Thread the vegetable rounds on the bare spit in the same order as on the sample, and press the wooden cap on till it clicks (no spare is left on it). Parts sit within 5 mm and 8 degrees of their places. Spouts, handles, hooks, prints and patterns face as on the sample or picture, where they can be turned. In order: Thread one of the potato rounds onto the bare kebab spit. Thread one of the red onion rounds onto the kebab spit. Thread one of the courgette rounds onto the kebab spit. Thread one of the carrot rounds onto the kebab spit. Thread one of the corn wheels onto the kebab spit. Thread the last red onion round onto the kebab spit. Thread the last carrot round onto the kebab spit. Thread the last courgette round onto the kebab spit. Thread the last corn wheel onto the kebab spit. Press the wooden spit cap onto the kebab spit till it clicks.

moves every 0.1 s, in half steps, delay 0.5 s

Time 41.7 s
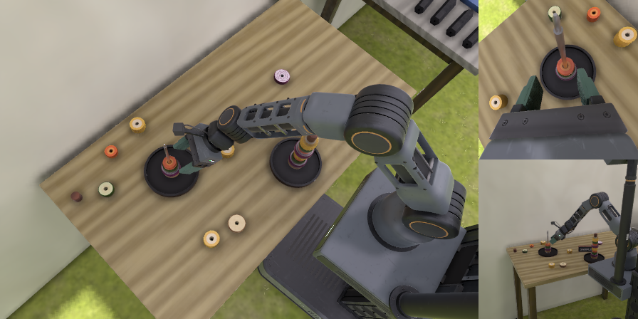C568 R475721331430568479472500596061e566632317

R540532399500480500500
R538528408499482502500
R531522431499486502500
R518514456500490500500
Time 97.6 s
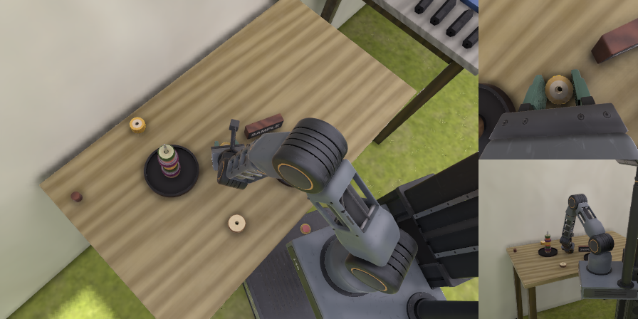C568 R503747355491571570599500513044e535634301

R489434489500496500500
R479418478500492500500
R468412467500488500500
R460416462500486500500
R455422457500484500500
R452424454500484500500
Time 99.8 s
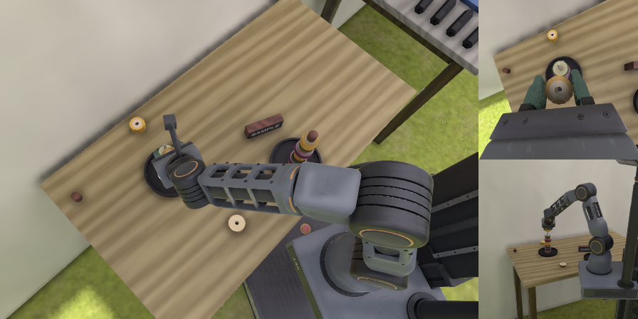C568 R468693326463571561586500551044e555612275

R478500536
R473504545
R477506540
R484508528
R490512518
R494518508
R499522502
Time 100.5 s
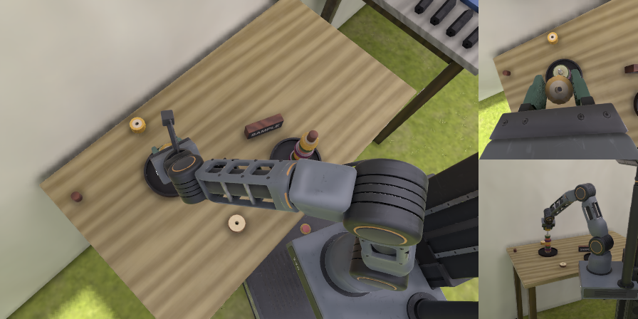C568 R466694331464571561586500551044e551614278

R500524500
R500530500
R500554500499500497500
R500574500
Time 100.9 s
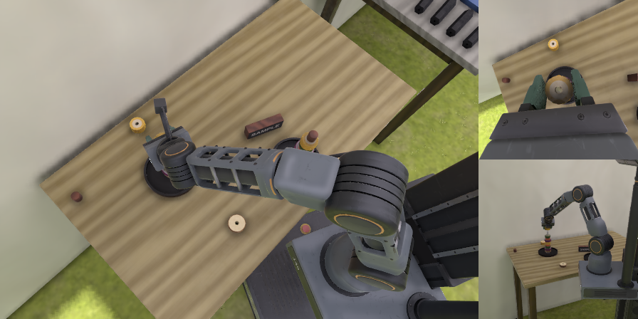C568 R463695336464571561586500551044e548616280

R500578500
R500564500
R500548500
hold
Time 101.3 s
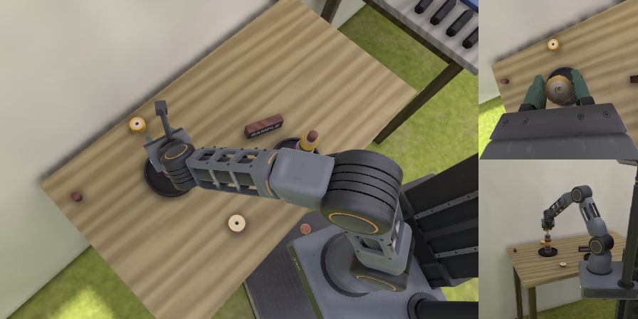C568 R462698337463569562586501551044e546617281

hold
hold
R500542500
R500550500
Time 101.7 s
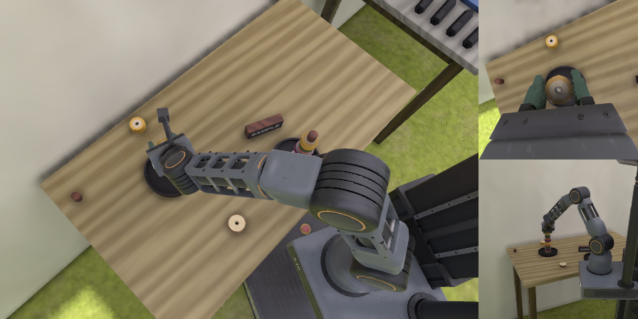C568 R463706337463569562586501551044e543620282

R500548500
hold
hold
R500520500
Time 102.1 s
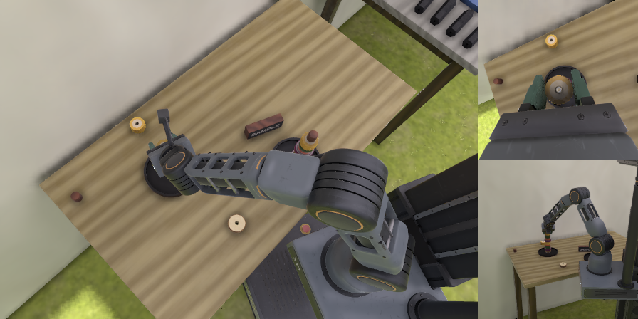C568 R462707337463569562586501551044e542620282

R498504499497500497511
R498500499497500497500
hold
hold
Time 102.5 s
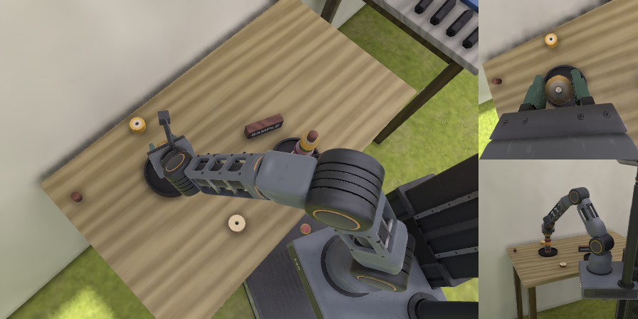C568 R462708337463569562586501551044e542620283

R500500500
hold
hold
hold
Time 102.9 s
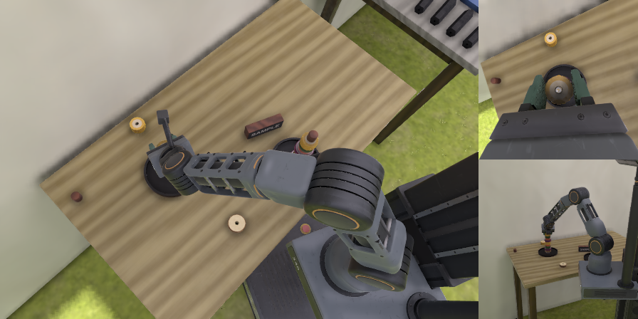C568 R462708337464571561586500551048e542620282

R507486488
R513470473
R507450451502498501500
R491446438504494502496
R454466438504490502500
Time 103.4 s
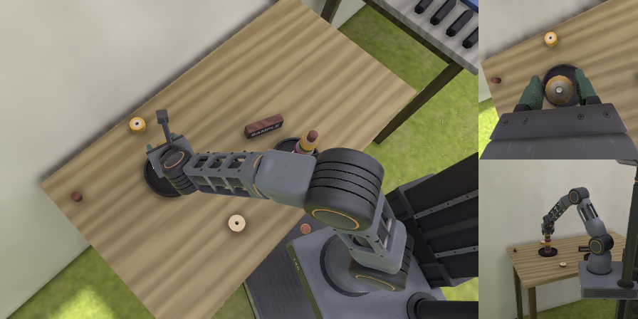C568 R462708337464571561586500551055e542620283

R421494446504488502500
R402524459504486500500
R400542469504486502500
R403554477503486503500
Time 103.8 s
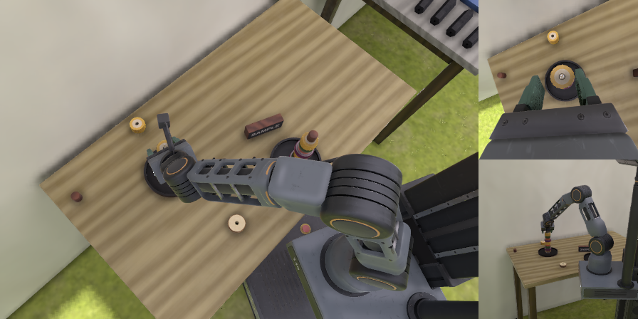C568 R463699327462570561585500553055e548615277

R406560482503486503500
R408566486503486503500
R410568488502486505500
R411570491504484506500
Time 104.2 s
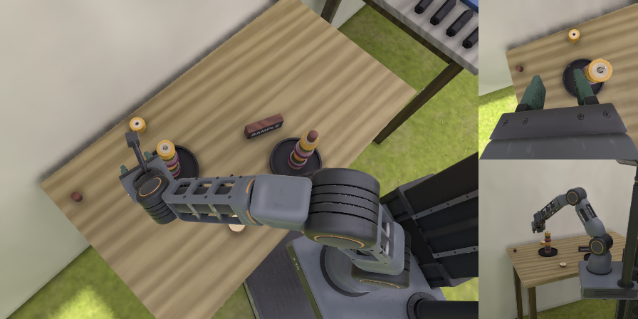C568 R445701318457568559580498560051e537622275

R411570489504484506500
R416570489505484509500
R421566491505486509500
R441550495505488509500
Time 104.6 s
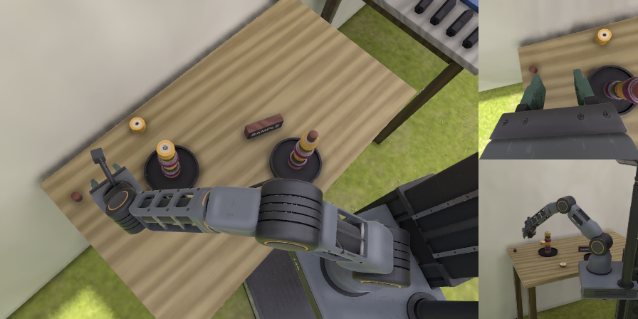C568 R425715315450566556574499568051e522638276

R463532495504492506500
R484514498
hold
R499500502
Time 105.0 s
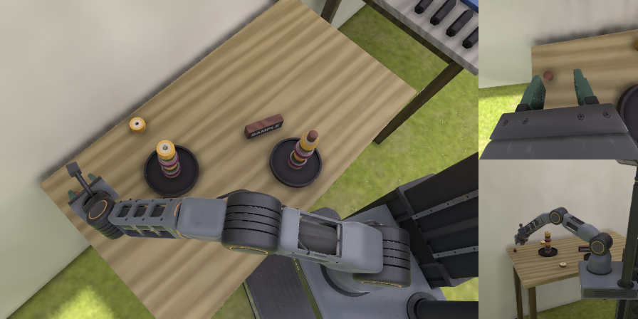C568 R408729312441561553566499575051e511658276

hold
hold
R488524504
R476546505499500502500
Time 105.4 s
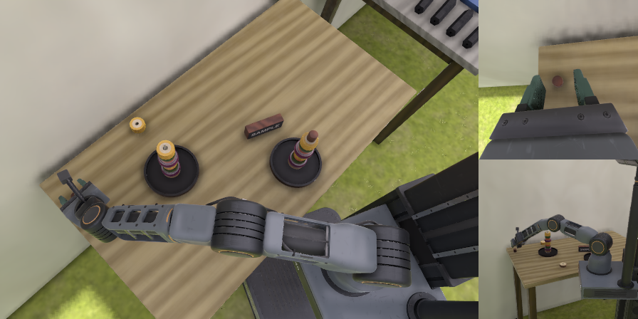C568 R403733311438559552564499577051e508665276

R473556508
R479546509500498500490
R489532506
R492520503
hold
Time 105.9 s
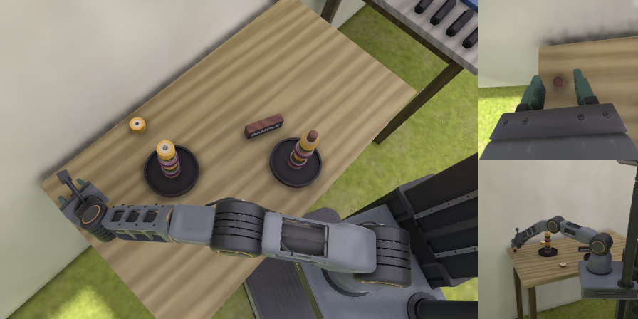C568 R400738312438559552564500577051e507672277

hold
R500500500
R500502500500500500472
hold
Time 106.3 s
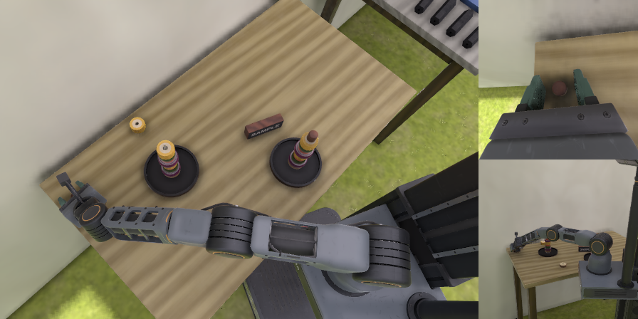C568 R397745314437559551563500578045e506684277

hold
hold
hold
hold
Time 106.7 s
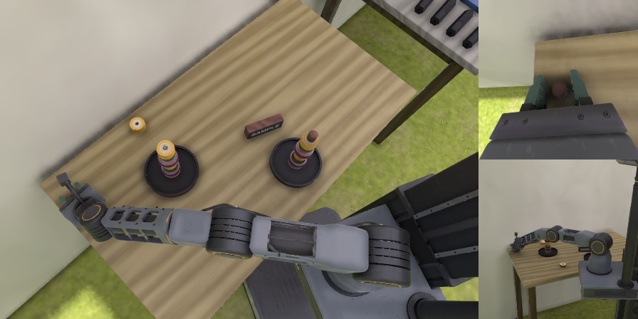C568 R397746314437559551563500578032e506685277

R500478500
R504454502500502500500
R522426505498506499500
R544414509498510495500
R566408514496514494500
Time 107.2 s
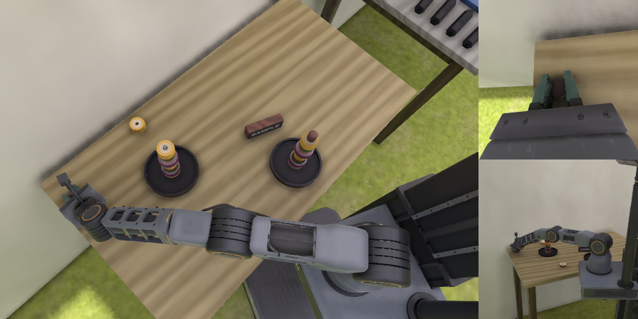C568 R397746314437559551563500578023e506685277

R581416518496516494500
R590424518498516495500
R594430519499516497500
R596434518501516498500
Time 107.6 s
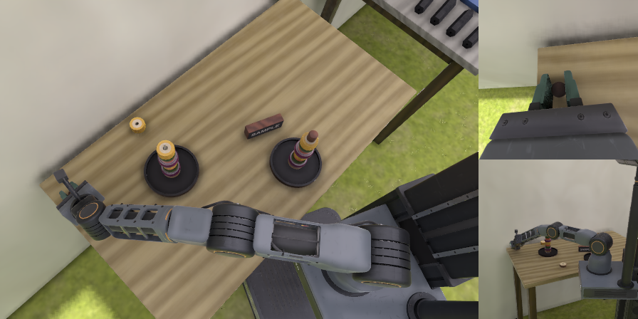C568 R400735314439559552565500576023e508668277

R598436519501514498500
R601440518502514501500
R603444519502514501500
R603448519504514502500
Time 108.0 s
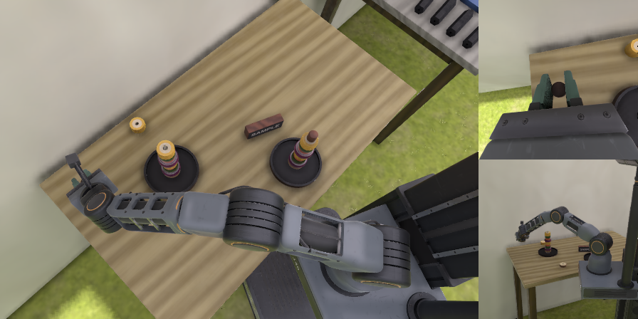C568 R414719317446562556571499570023e515649277

R604452520504512502500
R604460521503512503500
R599468522501512503500
R575478518502510501500
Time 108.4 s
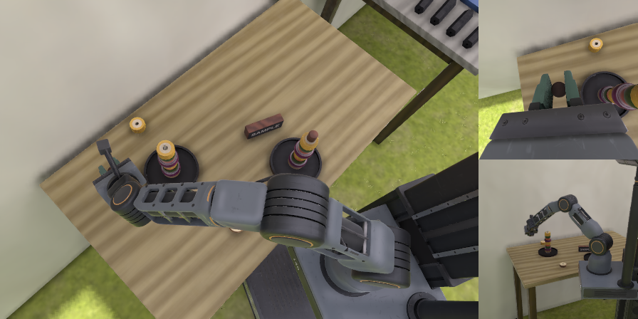C568 R437705321452562562579499562023e533626277

R549488512
R523496507500504500500
hold
hold
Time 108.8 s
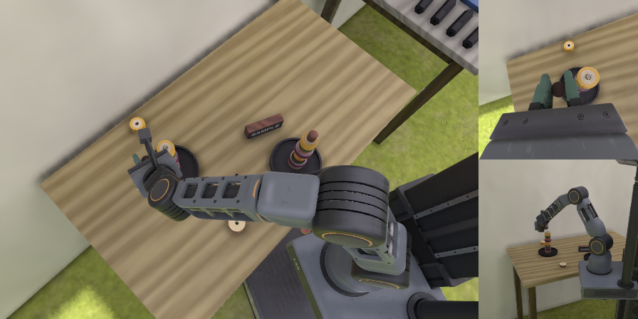C568 R459695325456559567584500555023e549615275

hold
hold
hold
hold
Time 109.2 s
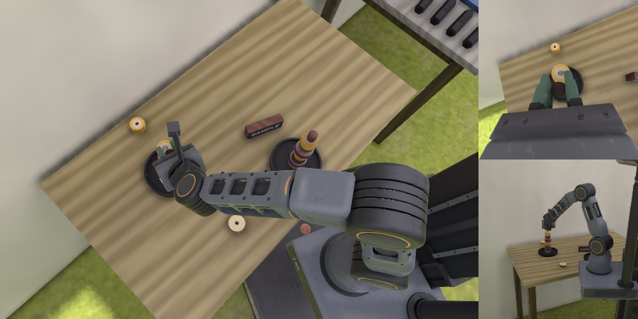C568 R468693327458559569586500552023e554613275

R491500516
R483500532
R477504540
R478506536
R485508526
R491512516
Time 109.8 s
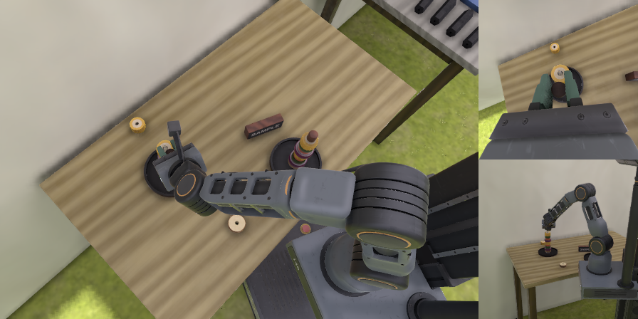C568 R468693327458559569586500551023e553613275

R498514506
R499516502
R500518500
R500516500
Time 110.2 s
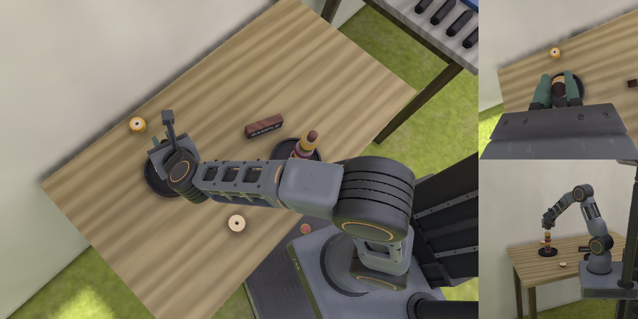C568 R463694335458559569586500551023e549615279

R501510498
R500504500
hold
R500500500
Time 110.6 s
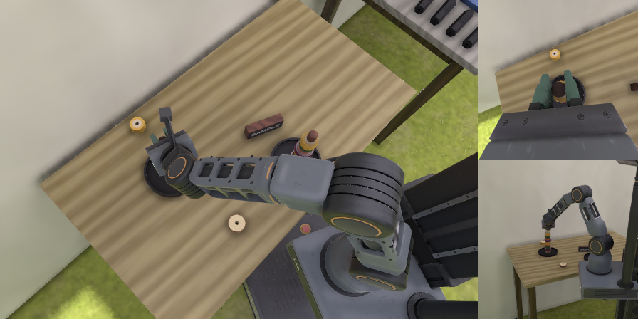C568 R463697337458559569586500551023e547616280

hold
R500504500
R499510502
R499516502
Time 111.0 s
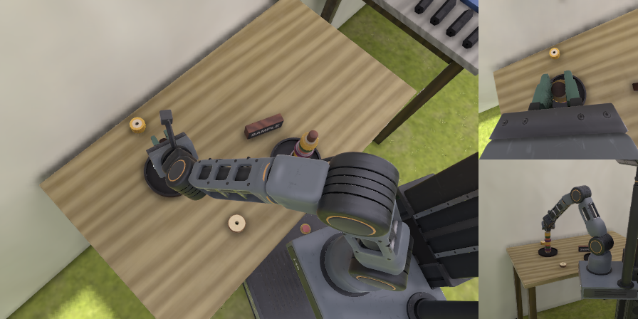C568 R463699337458559569586500551023e546617280

R499520502
hold
hold
R499508502
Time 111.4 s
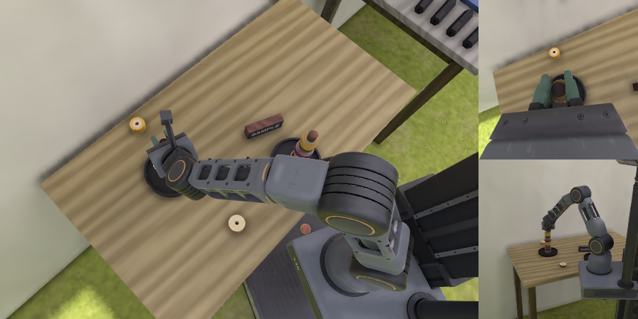C568 R462699337458559569586500552023e545617280

R500498500
R500496500
hold
hold
R500498500
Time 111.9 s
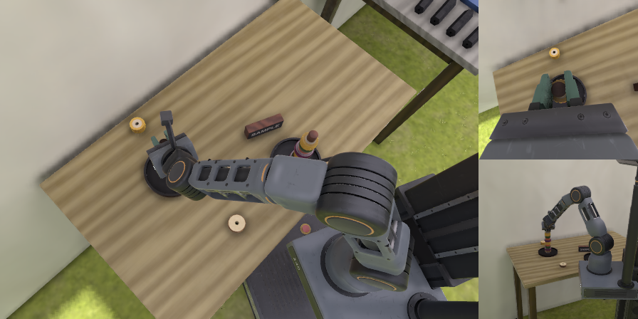C568 R463700337458559569586500551023e545618280

R500498500502500501511
hold
R500500500
hold
hold
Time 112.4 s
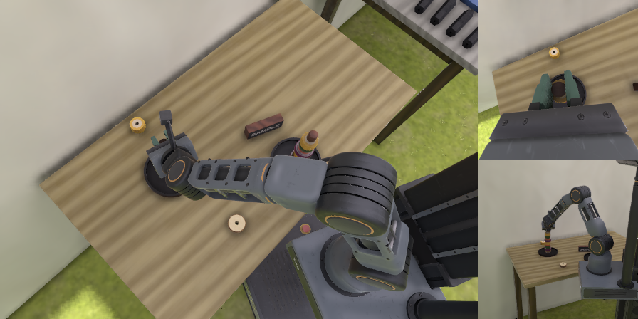C568 R463700337458559569586500551023e545617280

hold
hold
hold
R510488487
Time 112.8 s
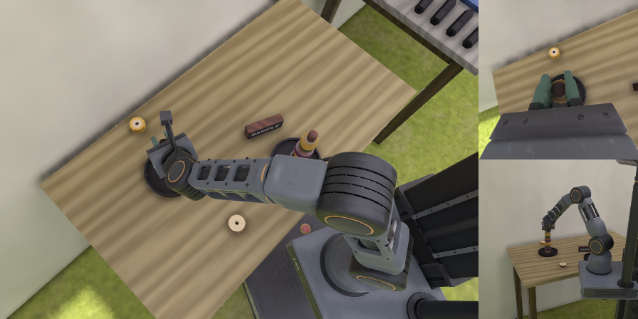C568 R463700337458559569586500551027e545617280

R519474471
R528456453
R533444442
R537436437
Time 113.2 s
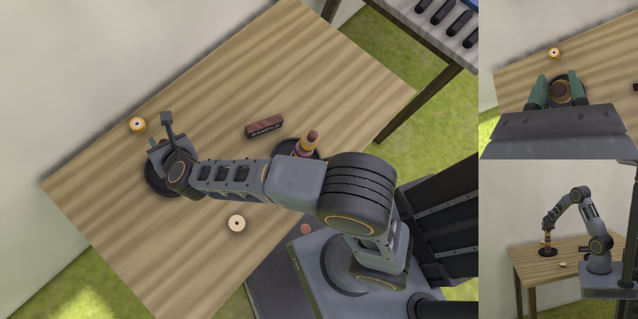C568 R463700337458558570586500551034e545618280

R538436440
R529446451
R520460467
R510480482
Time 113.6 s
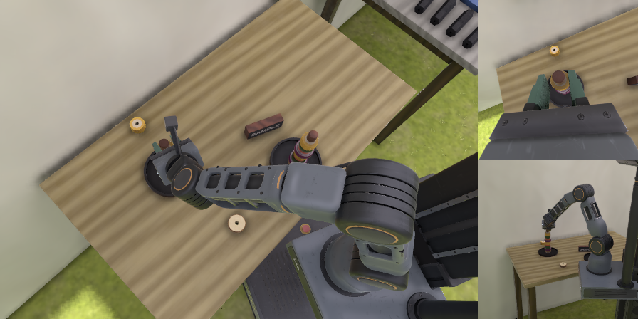C568 R468691328458558570586500552034e554612275

hold
R498500499
hold
hold
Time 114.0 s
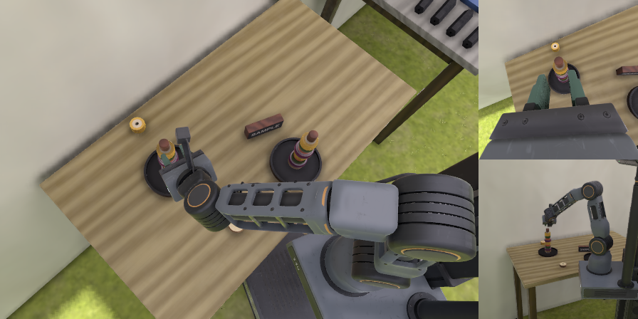C568 R474680317458558570586500552034e567608270

hold
hold
hold
hold
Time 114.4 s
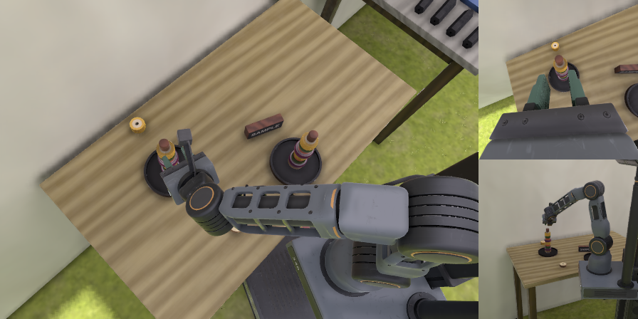C568 R474679317458558570586500551034e567608269

hold
hold
hold
hold
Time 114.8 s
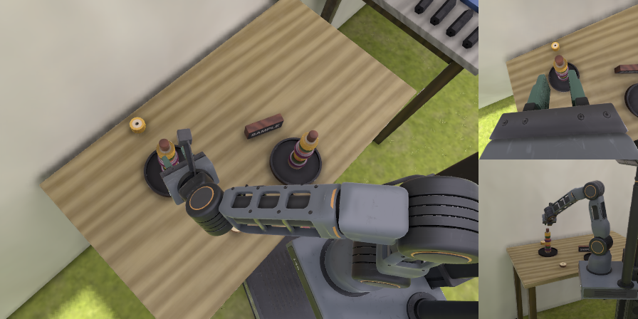C568 R474679317458558570586500551034e567608269

hold
hold
hold
hold
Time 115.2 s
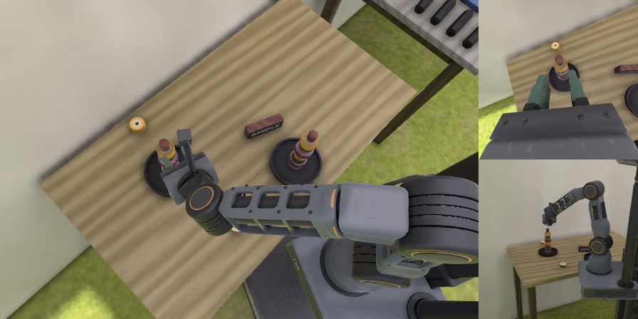C568 R474679317458558570586500551034e567608269

done
